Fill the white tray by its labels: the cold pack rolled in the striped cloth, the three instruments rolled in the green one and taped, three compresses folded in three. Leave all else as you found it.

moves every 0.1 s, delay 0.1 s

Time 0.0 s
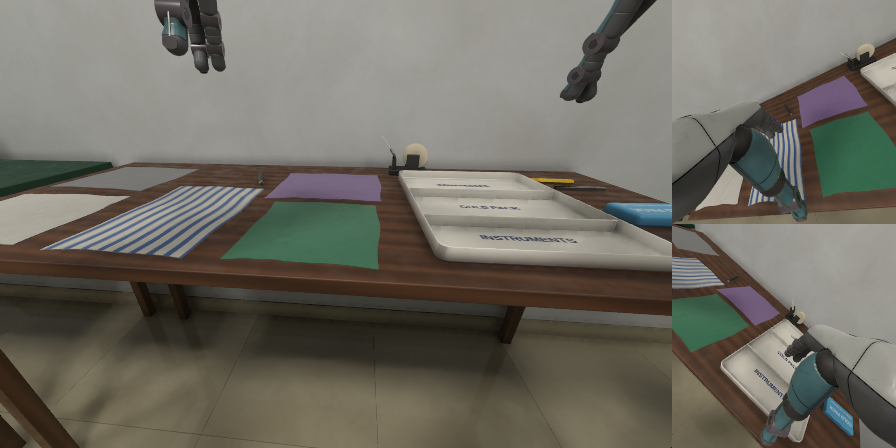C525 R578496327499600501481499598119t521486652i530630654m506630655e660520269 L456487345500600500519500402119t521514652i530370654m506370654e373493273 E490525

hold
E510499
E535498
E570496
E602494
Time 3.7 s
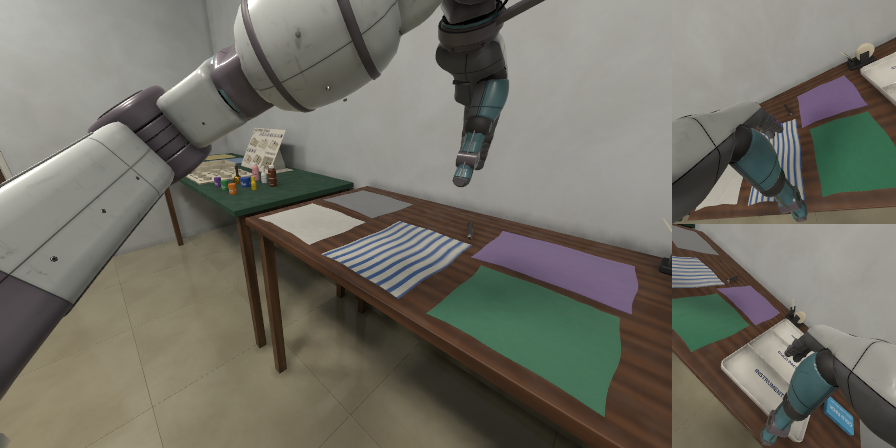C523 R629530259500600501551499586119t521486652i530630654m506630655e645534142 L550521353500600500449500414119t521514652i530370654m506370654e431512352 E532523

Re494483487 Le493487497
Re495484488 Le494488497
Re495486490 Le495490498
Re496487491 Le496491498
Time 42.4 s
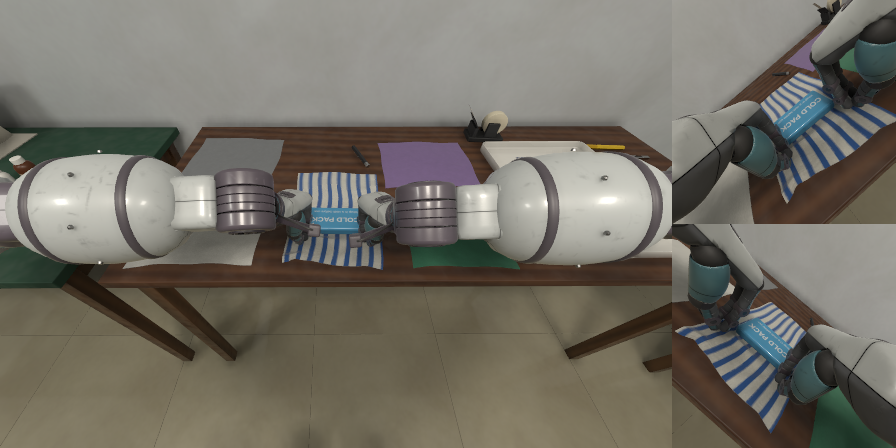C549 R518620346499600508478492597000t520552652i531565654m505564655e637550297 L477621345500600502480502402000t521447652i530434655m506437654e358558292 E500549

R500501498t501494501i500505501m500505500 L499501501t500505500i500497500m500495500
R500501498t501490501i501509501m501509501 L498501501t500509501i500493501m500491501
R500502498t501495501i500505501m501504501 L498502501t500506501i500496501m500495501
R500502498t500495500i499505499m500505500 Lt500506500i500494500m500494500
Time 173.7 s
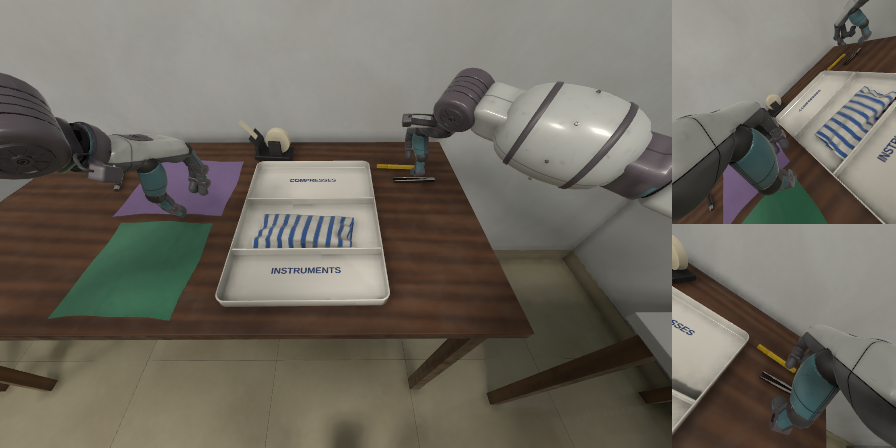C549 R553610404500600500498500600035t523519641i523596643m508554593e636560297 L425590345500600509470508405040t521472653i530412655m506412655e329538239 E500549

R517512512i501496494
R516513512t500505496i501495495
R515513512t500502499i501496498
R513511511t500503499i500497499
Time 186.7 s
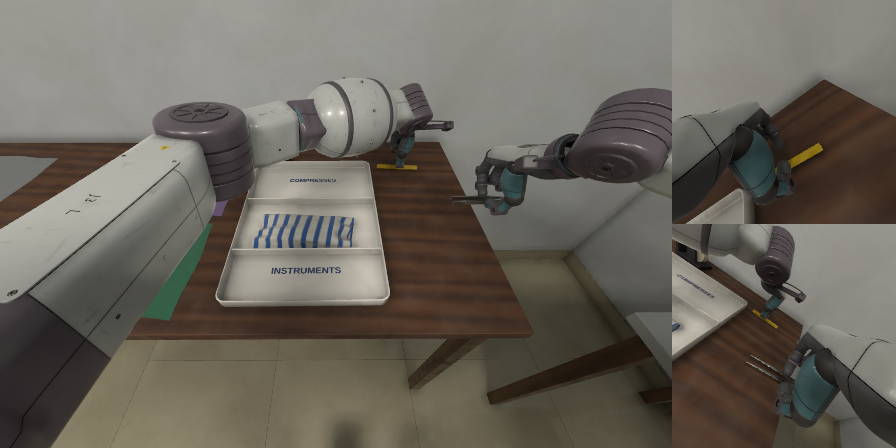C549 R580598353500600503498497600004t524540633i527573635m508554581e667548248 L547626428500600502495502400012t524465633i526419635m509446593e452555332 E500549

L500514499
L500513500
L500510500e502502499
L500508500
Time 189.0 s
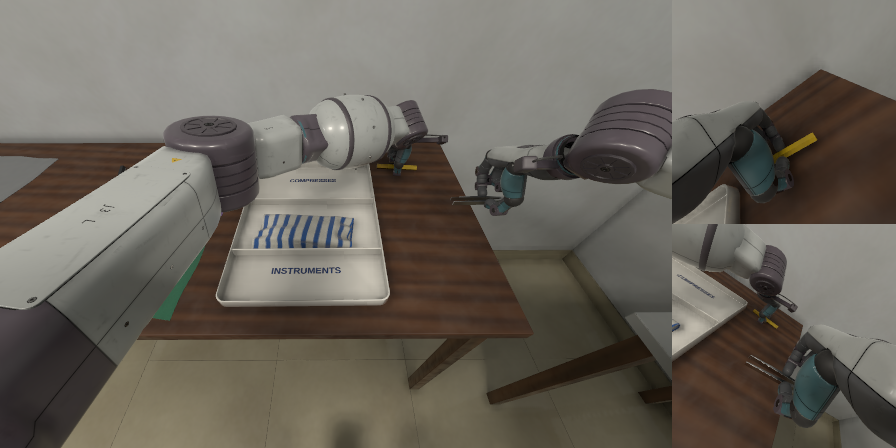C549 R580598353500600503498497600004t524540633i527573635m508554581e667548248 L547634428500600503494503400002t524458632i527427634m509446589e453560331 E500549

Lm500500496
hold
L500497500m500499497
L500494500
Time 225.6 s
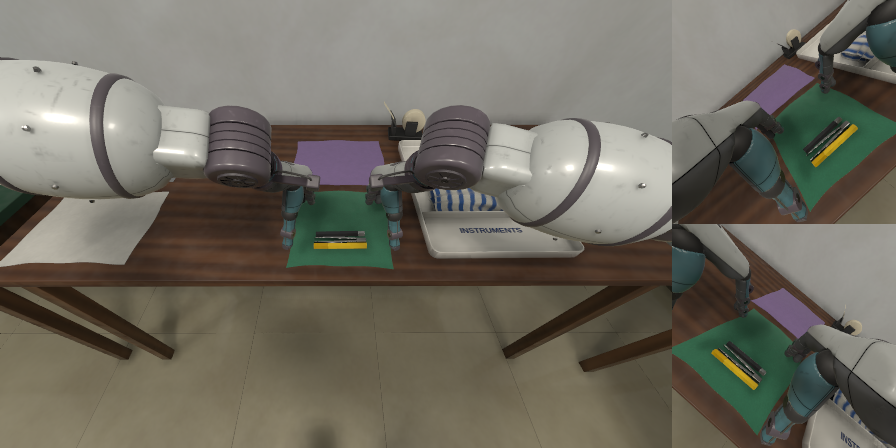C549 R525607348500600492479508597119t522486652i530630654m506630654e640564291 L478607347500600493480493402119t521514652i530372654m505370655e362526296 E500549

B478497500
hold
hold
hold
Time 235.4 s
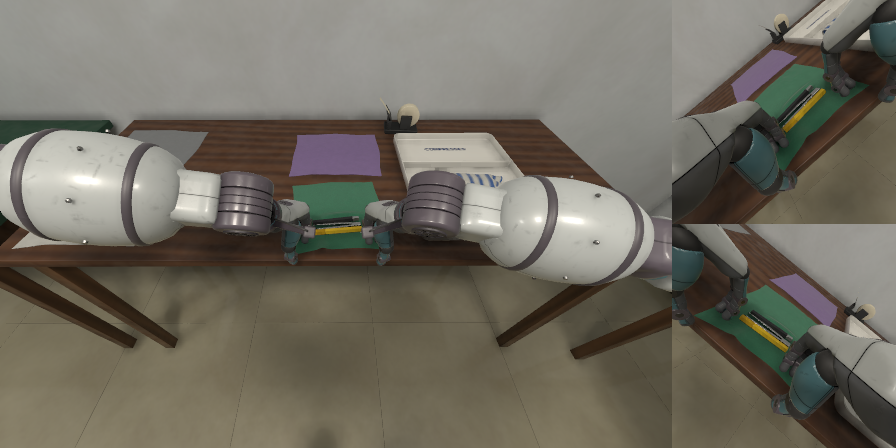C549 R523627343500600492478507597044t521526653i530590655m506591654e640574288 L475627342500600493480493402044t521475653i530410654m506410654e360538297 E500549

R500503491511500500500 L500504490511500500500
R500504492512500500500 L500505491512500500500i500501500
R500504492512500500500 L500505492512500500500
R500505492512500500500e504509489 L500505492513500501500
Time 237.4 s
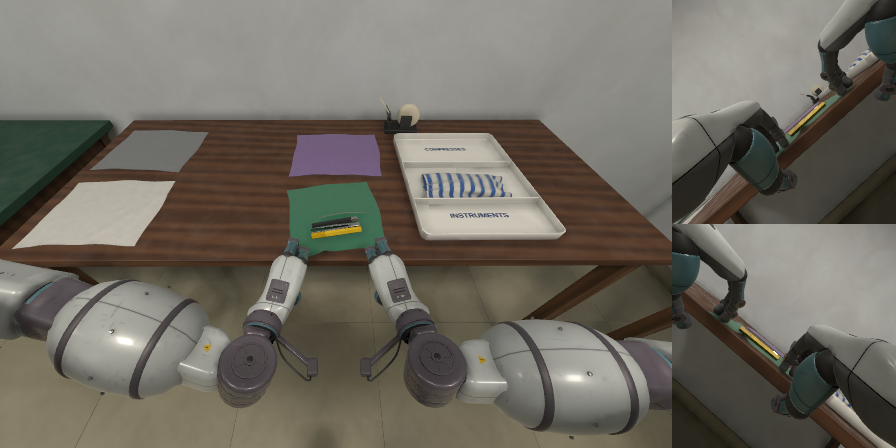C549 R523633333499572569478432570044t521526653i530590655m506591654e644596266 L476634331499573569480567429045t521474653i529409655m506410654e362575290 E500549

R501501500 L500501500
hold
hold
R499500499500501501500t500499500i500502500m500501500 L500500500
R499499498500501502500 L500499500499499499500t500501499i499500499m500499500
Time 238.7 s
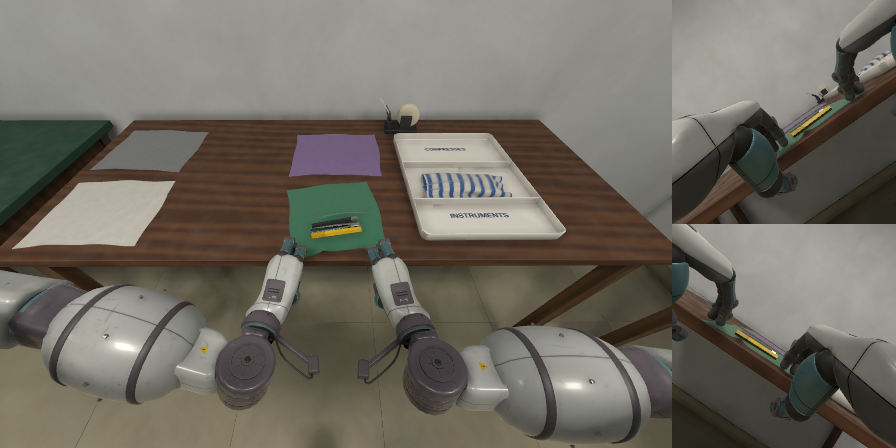C549 R523633331494574568488432573055t521520653i530596655m505596654e644598263 L476633330504574568489568427050t521477653i529407654m506407654e360578287 E500549

R500500503499501502500t500496500i500504500m500504500 L500498501499499497500
R501501506t500499500i500501500m500501500 L500499502t500502500i500498500m500498500
R500501512t500496500i500504500m500504500 L500499504
R500502516t500499500i500501500m500501500e499496507 L500499506t500502500i500498500
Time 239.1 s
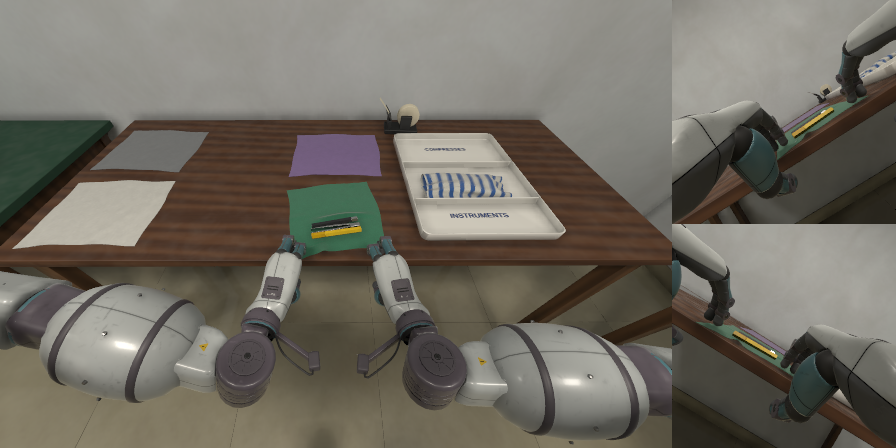C549 R523633332493574566491433574061t521518653i530599655m505599654e644598264 L476632331506574566493567426053t521479653i529405654m506405654e360578287 E500549

R500502518t500495500i500504500m500504500e499496508 L499499507m500499500
R500502517t500498500i500501500m500501500e499496507 L499500508m500499500
R500503515t500495500i500504500m500504500e499498505 L500501509
R500502513t500494500i500506500m500506500e499499504 L500502510
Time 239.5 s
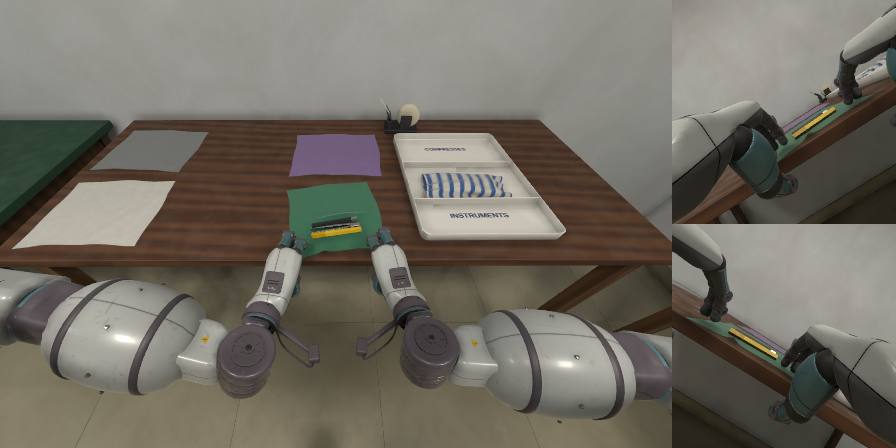C549 R523634340493574566491433574067t521514653i530601655m505602654e643597266 L475632334506574567493567426056t521480653i529404654m506403654e359577287 E500549

R500503509t500491500i500510500m500509500e499500503 L500503508
R500503506t500490500i500510500m500510500 L500503506
R500502503
L500501501
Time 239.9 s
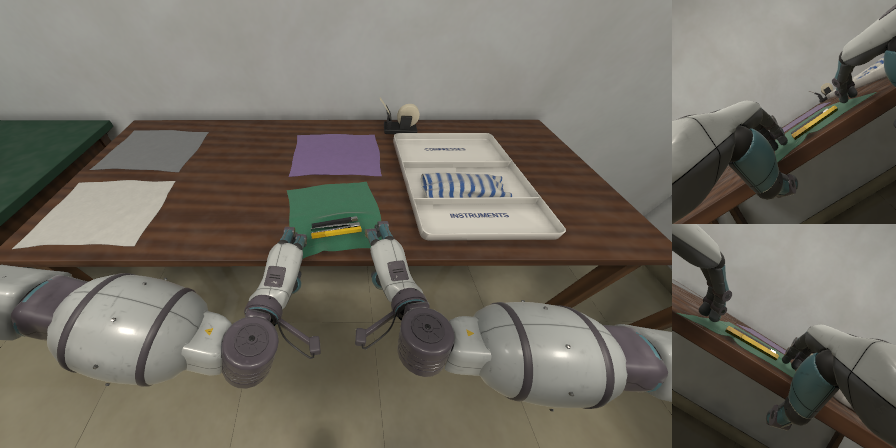C549 R523635343493574566491433574087t521504654i530612655m505612654e642596268 L476633337506574567493567426057t521480653i529404654m506403654e360576287 E500549

hold
hold
R500502500 L500502500
R500504500 L500504500e502500502
R500505500 L500505500e502500502
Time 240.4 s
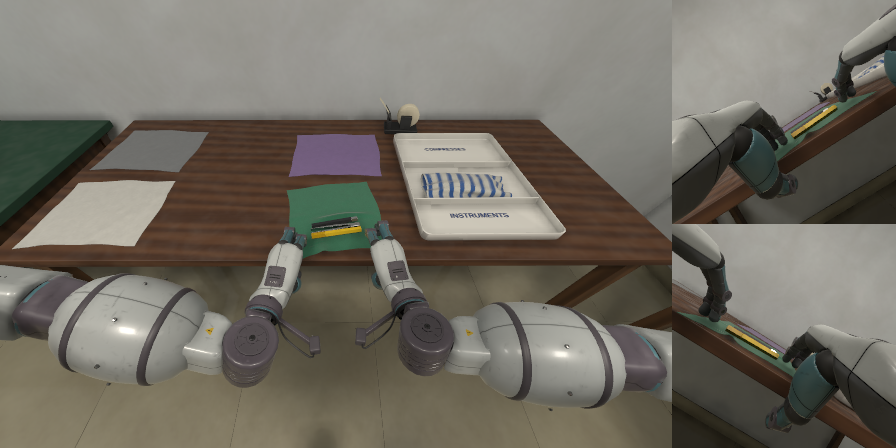C549 R523636343493574567491433574092t521502654i530614655m505614654e642596268 L476634337506574567493567426057t521480653i529404654m506403654e360576287 E500549

R500505500 L500504500e501501501
R500505500 L500505500e501502500
R500505500 L500505500
hold
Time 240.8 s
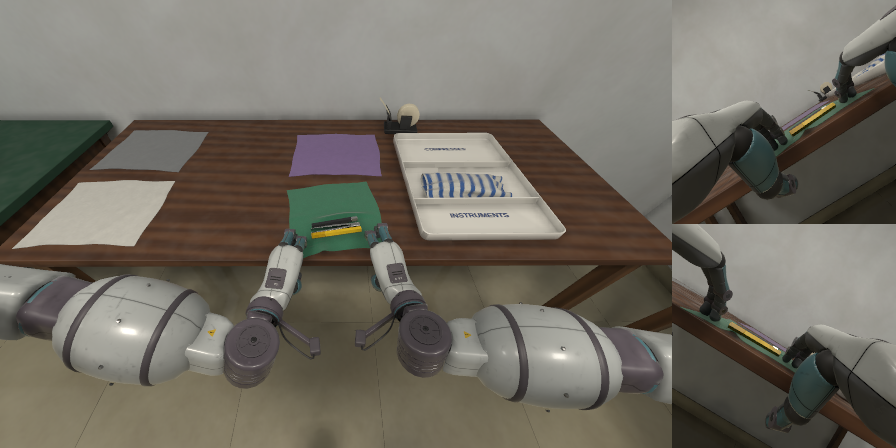C549 R523638343493574566491433574092t521502654i530614655m505614654e642597267 L475635337506574567493567426057t521480653i529403654m506403654e360576288 E500549

hold
Li501501500
Rm501499500
hold
R500502500 Lm500502500
R500503500
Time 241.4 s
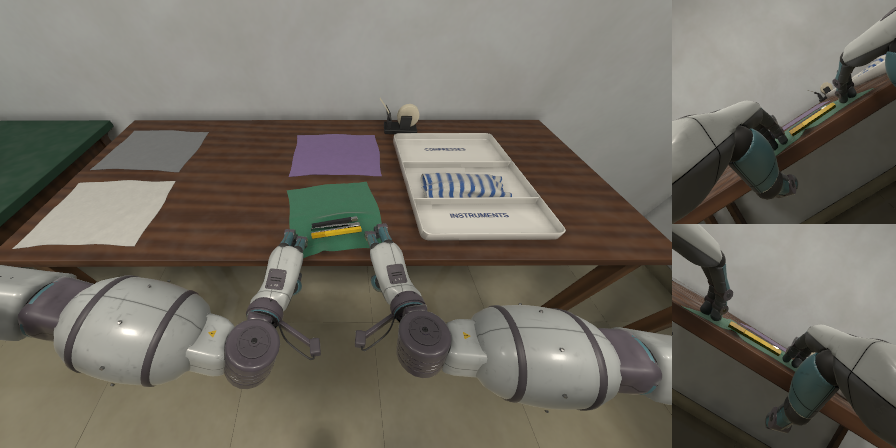C549 R523638343493574567491433574092t521502653i530614655m506615654e642597267 L475635338506574567493567426058t521481653i530402654m506402654e360577288 E500549

R500503499 L500503500
R500502497 L500503499
R500502495i500498500 L500503498i500502500
R500502494 L500503497m500503500
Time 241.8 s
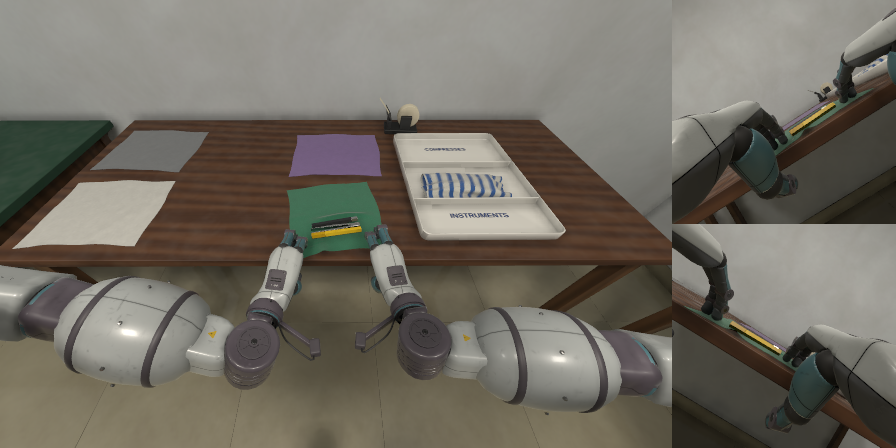C549 R523638342493574567491433573094t521502653i530616655m506616654e642598267 L476635337506574567493567427059t521481653i530402654m506401655e360577288 E500549

R500502493i500497500m500497501 L500502496
R500502491 L500502495i499503500m501504499
R500502491 L500502495m501505499
R500502491i500497500m500496500e502499499 L500503496i499504500
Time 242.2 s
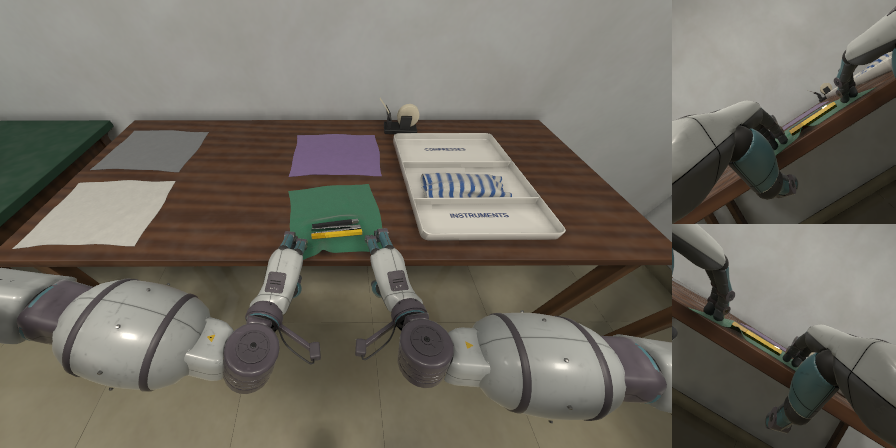C549 R523638339493574567491433573094t521502653i530615654m506616655e642598266 L476635336506574567493567426059t521481653i530402655m506401655e360578287 E500549

R500502491i500496501m500495500 L500503496m500505499
R500502492 L500503496
R500502491m499495500 L500503495
R500502491 L500503495i500504500
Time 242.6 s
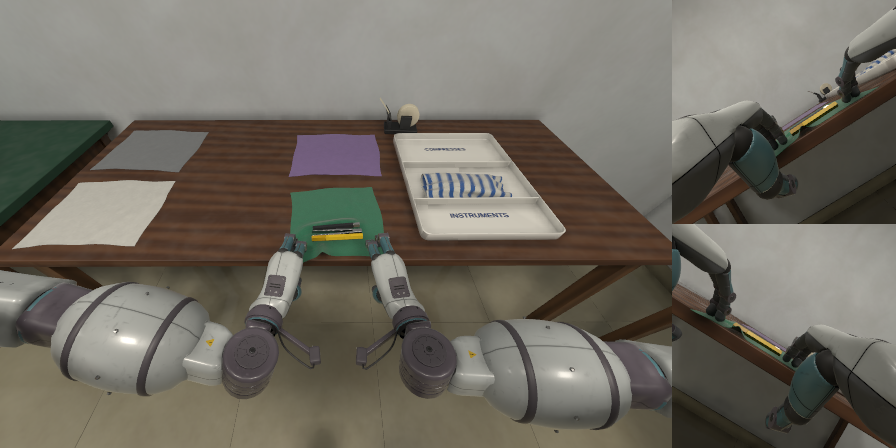C549 R523638336493574567491432573093t521502653i530615655m506615655e643598265 L476635334506574567493568427058t521481653i529402655m506402654e360578287 E500549

R500502491 L500503495i501504500m499505500
R500502491i500496500 L499503496e501499501
R500503492 L499503496i501504500m500505500
R500503492m501496500 L500503496
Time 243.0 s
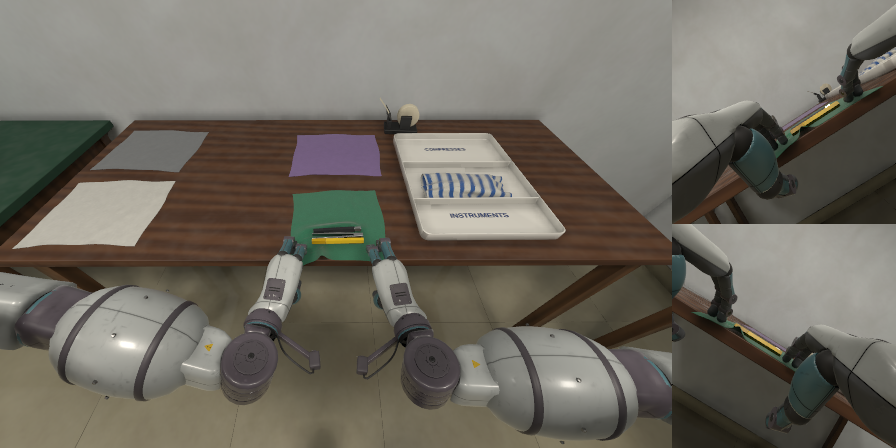C549 R523638332493574567491432573092t521502653i530614655m505614655e643599263 L476635332506574567493568427058t521481653i530403655m505402655e360579287 E500549

R500503493 L500503496i500504500m500506499
R500502494 L500503497
R500502495 L500503497
R499503496m500496499
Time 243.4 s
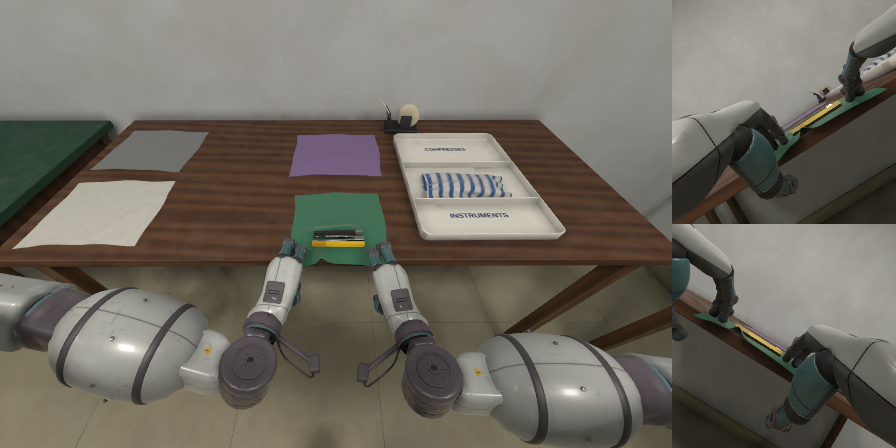C549 R523638330493574567491432573092t521502653i530614654m506614655e644600262 L476635331506574567493568427057t521481653i530403655m505403655e360579287 E500549

Li499504499
hold
R500502499
Lm501505499
Rm500497501
R500502500i500496501m500496501 Lt500499500i500502500m501503499
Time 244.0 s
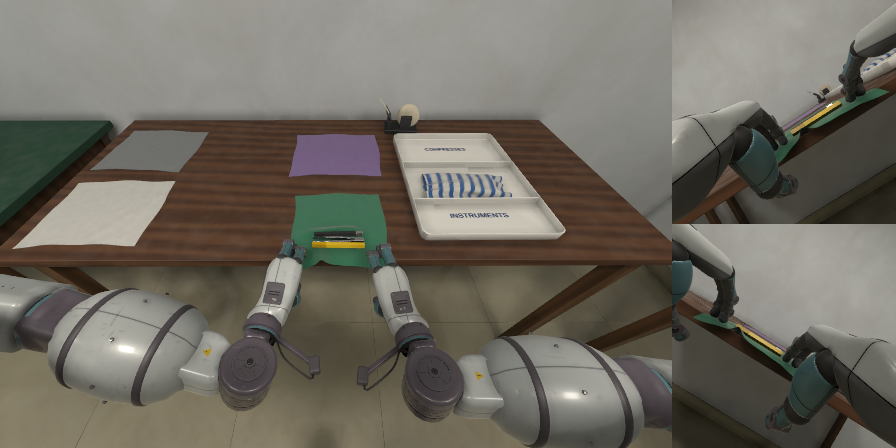C549 R523638329493574567491432573092t521502653i530614654m506614654e644600261 L476635331506574567493568427057t521481653i529404654m505403655e360579287 E500549

R500499500i500498501m500498501 L500500500t501497500
R500496501t500505500i500495500m500497500e501496504 L500497500t500499500i500501500m500501500
R500495502t500506500 L500496500t500497500i500502500
R500496503t500507501i500496500m500498500 L500497501t501491500i500506500m500503500
R500497502t500499500i500501500m500498500 Lt500498500i500503500m500503500
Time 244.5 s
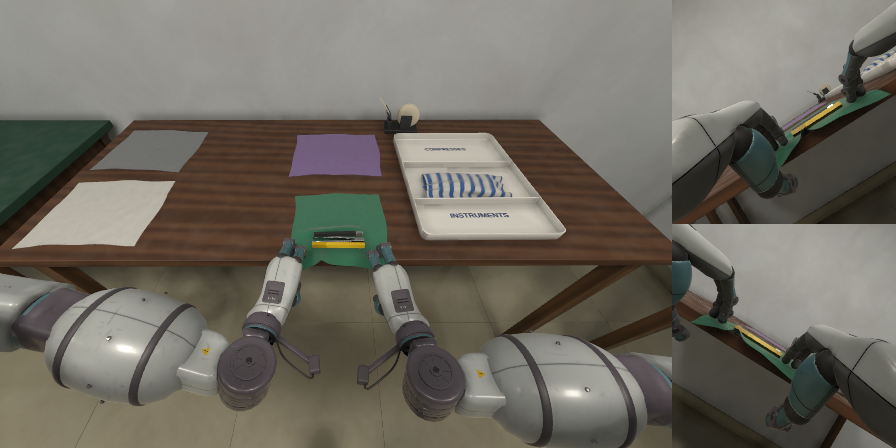C549 R523637329493574567491433574085t521505653i530609655m506611654e644599262 L476634330506574567493567426054t521479653i529405654m506404654e360579286 E500549

R499497502t500501500i500498500m500495500 L500499501t500497500i500503500
R499498502i500496500m500495500 L500499501t500491499i500506499m500505499
R500498503t500503500m500495500 L500499502t500499500i501502500m500502500
R500498503t500506500i500496500m500495500 L500499502t500499500i500501500
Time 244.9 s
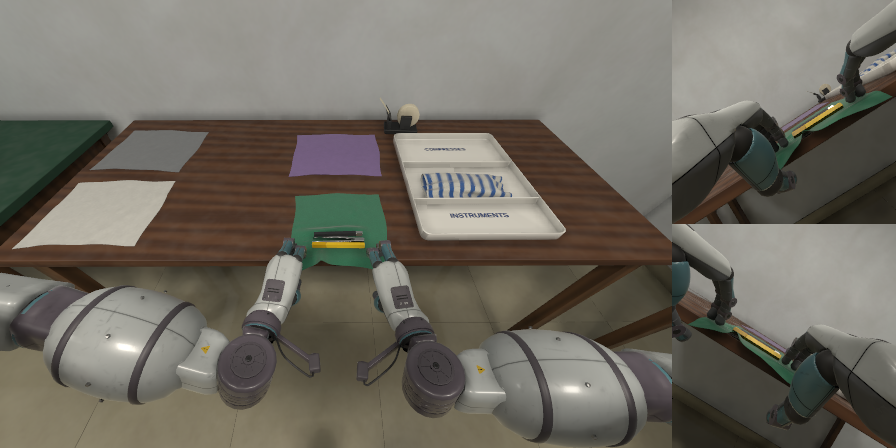C549 R523636330493574567491433574081t521507654i530608655m506608654e644599263 L476634331506574567493567426046t522474653i529409654m506407654e360579287 E500549

R500498502t500509500i500496500m500495500 Lt500496500i500504500m500502500
R499498502t500509500i500496500m500495500 L500499501t500501500i500501500m500502500
R500498502t500508500i500495500m500495500 L500499501t500498500i500502500m500501500
R500498502t500502500i500495500m500495500 L500498501t500492498i500506499m500504499
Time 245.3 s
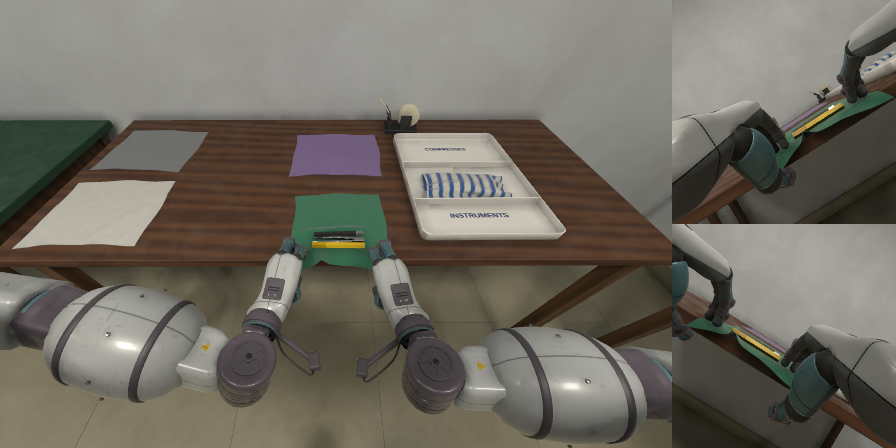C549 R523635331493574566491433574066t521515654i530602655m506601654e644598263 L476633331506574567493567426036t522469653i530414654m506411654e360578287 E500549

R500498502t500502500i500495500m500495500 L500498501t500499500i500502500m500502500
R499497502t500503500i500495500m500495500 Li500499500m500500501
R499498503i500495500m500495500 L500499502t500496500i500502500m500501500
R500498503t500504500i500494500m500495500 Lt501486497i500509498m500505499
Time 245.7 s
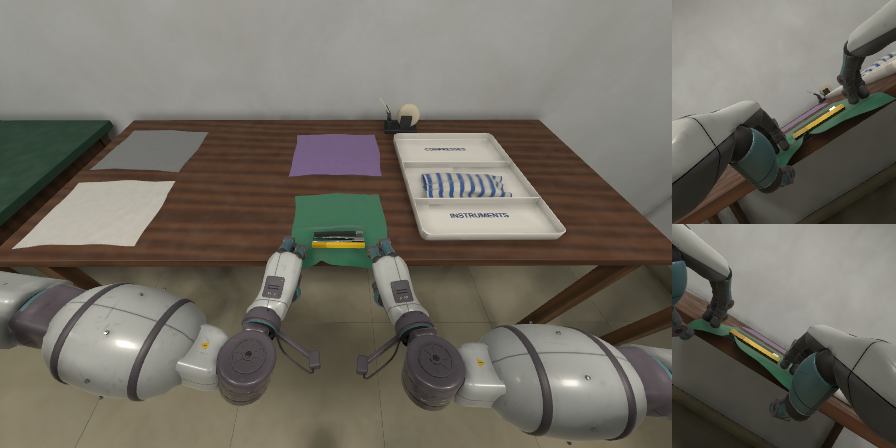C549 R523634332493574567491433574057t521519654i530597655m506595654e643598264 L476633332506574567493567426030t522466652i530417654m506413654e360578287 E500549

R500498502t500505500i500494500m500495500 L500499502t501483496i500511497m500506498
R500497502i500494500m500495500 L500499501t499505502i500498501m500501501
R499498502t500505500i500494500m500495500 L500499501t499508503i500497502m500502501e501497503
R500498503t500505500i500495500m500495500 L500499501m500502501
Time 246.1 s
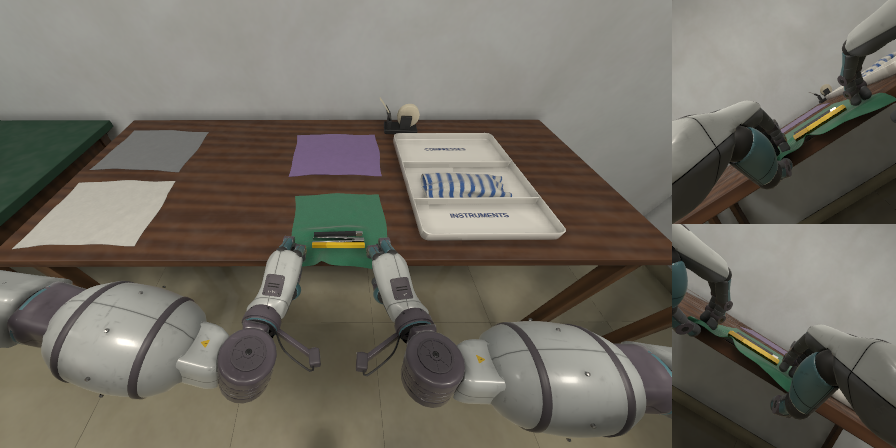C549 R523633333493574566491433574044t521525654i530589655m506588654e643598264 L476632332506574567493567426014t522455650i530423652m506417653e360577287 E500549

R500498503t500506500i500495500m500495500 L501498501t500498500i500501500m500501500
R500497502t500506500i500495500m500496500 L500499501t501487497i500508498m500504499
R499498502t500506499i500495500m500495500 L500499501t500498500i500502500m500502500
R499498502t500506499i500495500m500496500 L500499501i500502501m500504501
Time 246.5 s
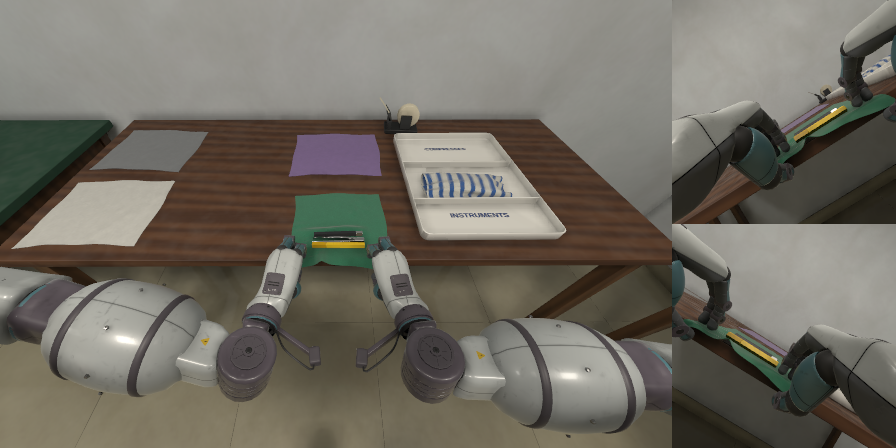C549 R522632334493574566491433574031t522531654i530583655m506582654e643597265 L476631333506574567493567426019t521460652i530422654m506419654e360576287 E500549

R500498502t500506500i500495500m500495500 L500499501t500503501i500498501m500499500
R500498502t500504500i500496500m500496500 L500499501t501492498i500505499m500502499
R500498502t500504500i500495500m500495500e500496503 L500499501t500499501i500502500m500503500
R499497501t500505500e501496504 L501498501t500499501i500503501
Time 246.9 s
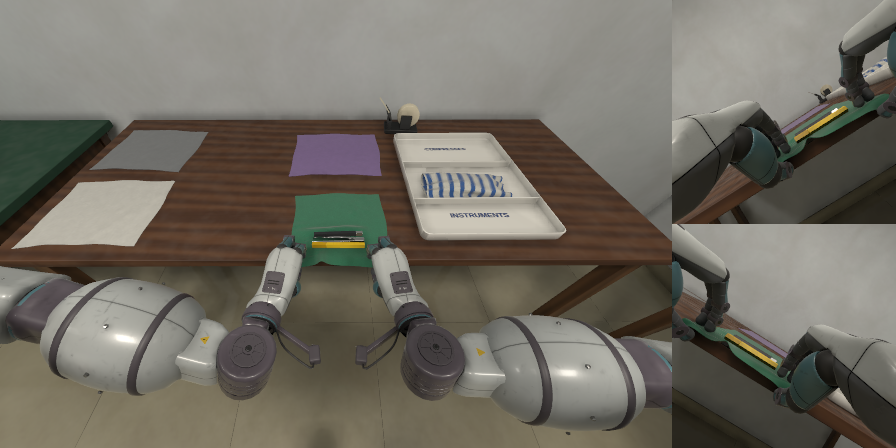C549 R522631335493574566491433574019t522537653i530577655m506577655e643597265 L476631333506574567493567426015t522458652i530424654m506421654e360576287 E500549

R500497501i500496500m500496500 L501497501t499501502i500502501m500504501
R500497501t500505500i500497500m500496500 L500496501t500498500i500504500m500505500
R500496501t500505500i500496500m500496500 L500496501t500496500i500505500m500505500
R500496500t499505500i500493500m500495500 L500496500t500495500i500506500m500505500
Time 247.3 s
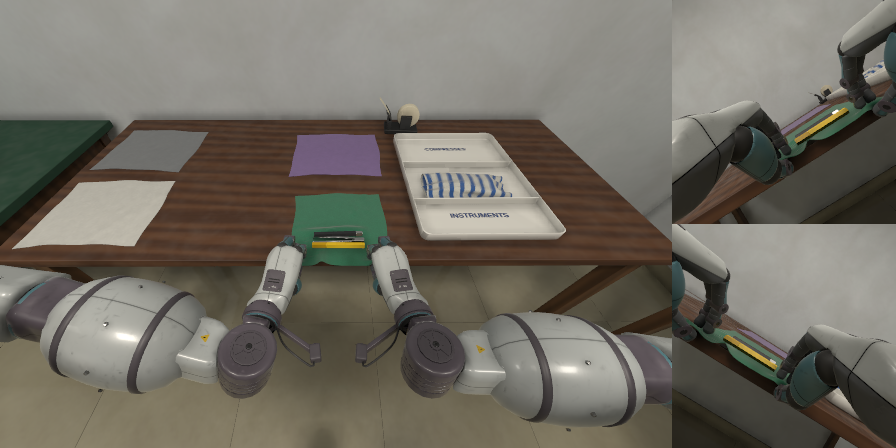C549 R522630335493574566491433574009t522542653i530572655m506572655e643596266 L476630334506574566493567426009t521456654i530428655m506426655e360576288 E500549

R500496500t499505500m500495500 L500497500t500495500i500506500m500505500
Rt500505500i500493499m500495500 L500498500t500495500i500507500m500505500
Rt500505500i500493499m500495500 Lt500495500i500507499m500505500
Rt500506500m500495500 Lt500494500m500505500
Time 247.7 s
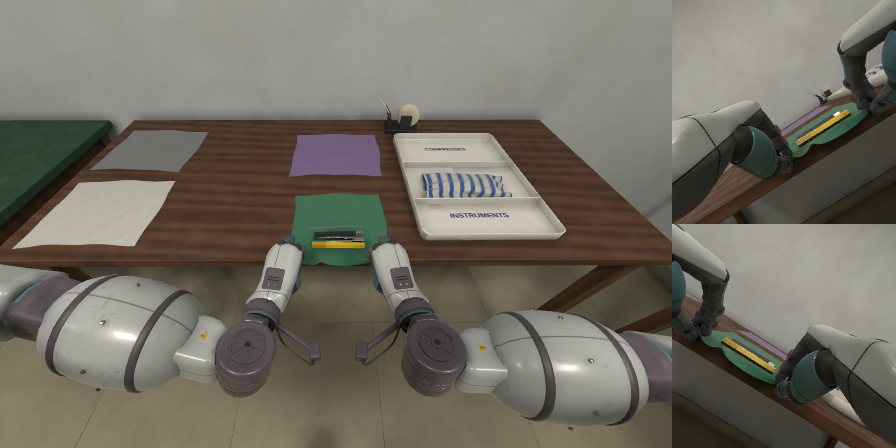C549 R522629335493574567491433574000t521547654i530566655m506567655e643596267 L476629334506574567493567426000t522452654i530433655m506431655e359575288 E500549

Rt500508499m500495500 Li500505499m500505500
Rt501512496i500491497m500497498 Lt501490497i500509497m500502499
Rt502522492i499484494m500494496 Lt502480493i499515494m500505497
Rt503529489i498479492m500491495 Lt503471488i499520492m500508495
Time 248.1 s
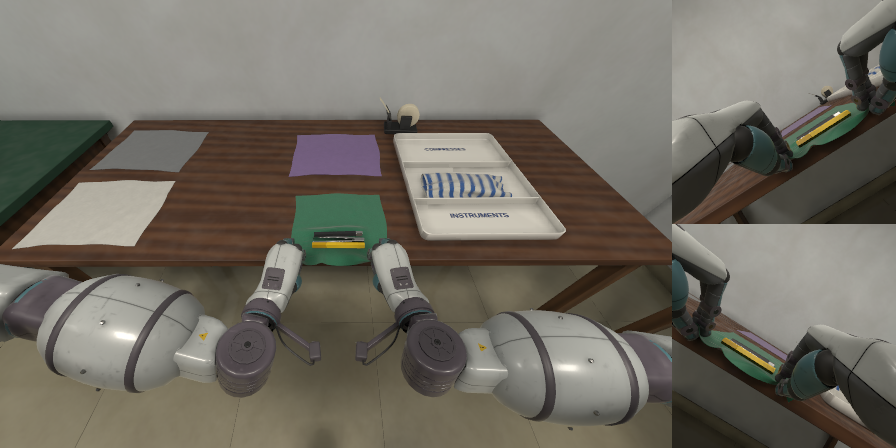C549 R522629335493574567491433574000t521548655i530565656m506563656e643596266 L476629334506574567493567426000t521451655i530435656m506436655e360575288 E500549

Rt503529489 Lt503470488
Rm501492496
Lt504472489i492511495
hold
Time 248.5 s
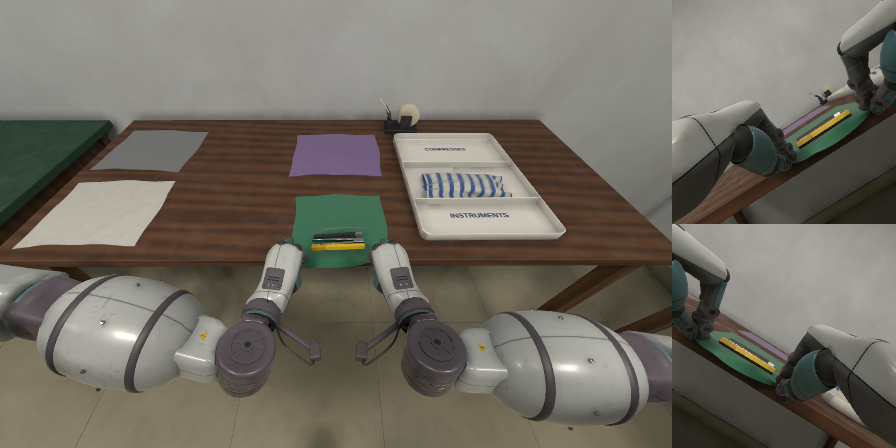C549 R522629335493574566491433574000t520548654i528563655m505561654e643596266 L476629334506574567493567426000t520450654i536442653m505437654e360575288 E500549

Li494512494
Li498516493
hold
hold
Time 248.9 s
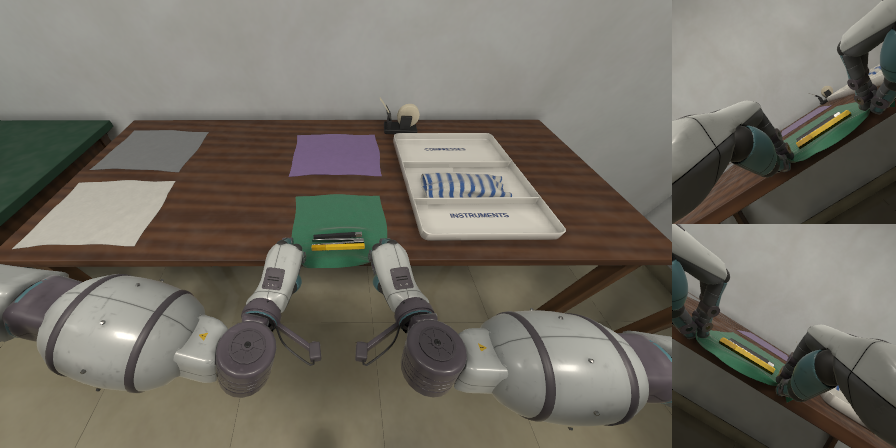C549 R522629335493574567491433574000t520548654i528563655m506561654e643596266 L476629334506574567493567426000t518450654i531439654m505436655e360575288 E500549

hold
hold
R500498501498500500500 L500498501498500500500
R500496502496500500500 L500495502496500501500
R501493504494500500500 L499493504494500501500
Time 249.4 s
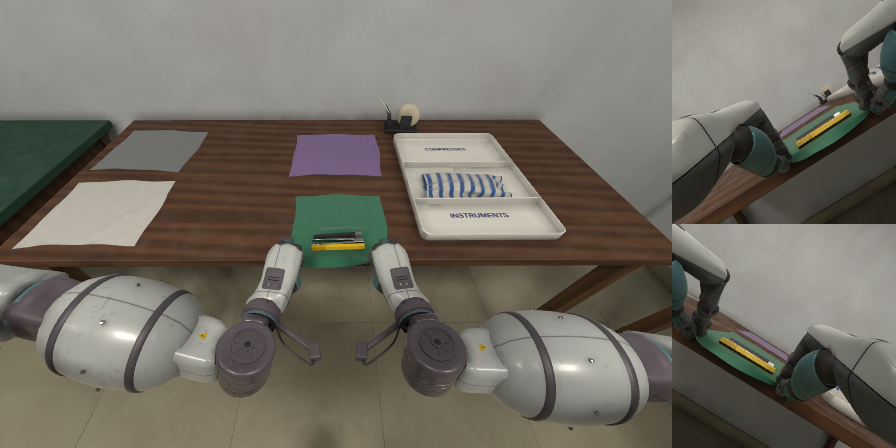C549 R522629335493575566491434574000t520548654i528563655m506561654e643596267 L476629334506575566493566425000t516450654i526439654m505436655e359575288 E500549

R502492504491500499500 L498492504491500501500e496483503
R502490505490500498500 L498491505490500501500e496480504
R501491505489499498500 L499490506489500501500e497479504
R501492507489499498500 L499491506488501502500
